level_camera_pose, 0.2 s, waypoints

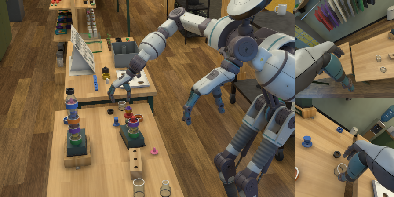R -181 1050 2065, 0 100 0, -99 0 -10, 70, tips 21 13 154, 34 103 155, 9 103 155. L 188 621 1106, -1 100 -1, 90 1 43, 119, tips 22 14 152, 30 -130 154, 6 -130 154. Base. Camera 1123, 0 45 89, 100 1 0
R455762766500600500401500490070t500500500i500500500m500500500 L547655527499600499590501543119t500500500i500500500m500500500 B500500500

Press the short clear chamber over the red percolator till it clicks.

hold
